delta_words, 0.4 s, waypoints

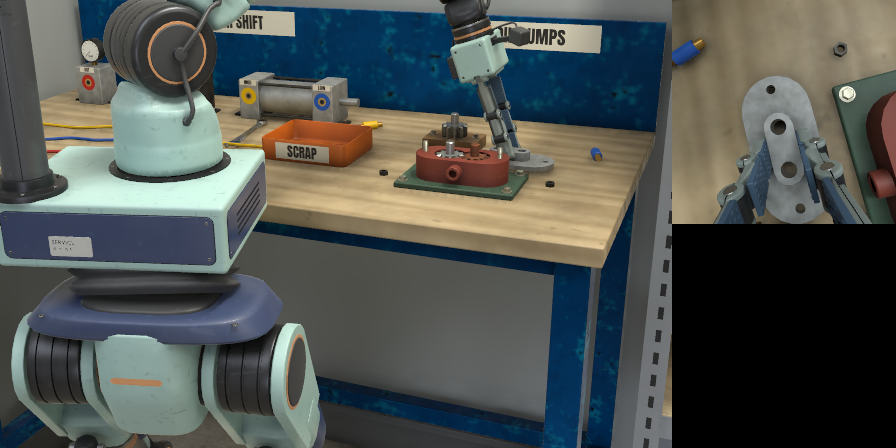R 273 449 1507, 31 94 -12, -40 1 -92, 27. Camera 487, -1 36 93, 100 2 0

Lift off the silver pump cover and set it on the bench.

R down 7 near 1 tipaway 0 close 27
